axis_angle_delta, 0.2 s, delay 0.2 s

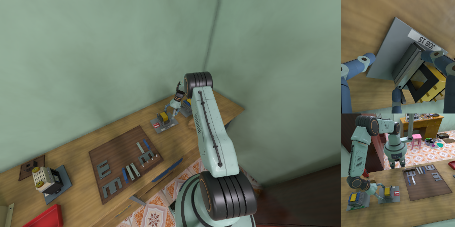R 554 -210 63, 3 36 -93, 7 93 36, 91, tips 0 -52 147, 48 24 147, -49 24 147. Base. Camera 34 164 768, 55 -39 -73, -58 -82 0

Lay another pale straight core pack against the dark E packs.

position: 0.0 -0.9 0.3; rotation: -1.00 0.08 -0.01 2.8; gripper: 8.4; thumb: 0.0 0.3 0.0; index: -0.8 0.0 0.0; middle: 0.7 0.0 0.0
base: 0.0 0.0 0.0
